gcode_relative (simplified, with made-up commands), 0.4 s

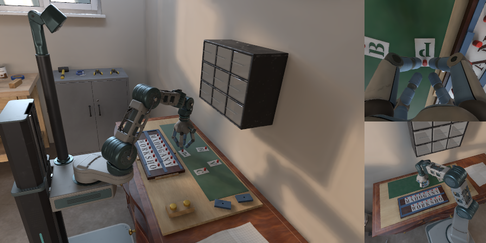R 567 97 64, 0 0 -100, -82 58 0, 26, tips 0 -23 157, 22 0 157, 0 23 158, -22 0 157. Base. Camera 91 -989 775, 36 83 -43, 93 -37 4

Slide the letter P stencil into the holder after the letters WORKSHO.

G91 G1 X0.1 Y0.7 Z-2.0 A-0.1 B0.0 C0.3 S26.7
